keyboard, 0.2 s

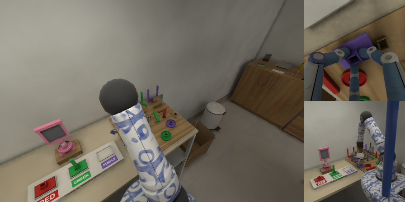R -129 720 457, 0 100 0, 36 -1 93, 21, tips 0 -19 146, 15 9 145, -16 9 145. Base. Camera 1618, 0 65 76, 100 0 0

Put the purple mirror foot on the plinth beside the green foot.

> a2 r18 s1 q1 x15 thumb 0 2 0 middle 1 -1 0
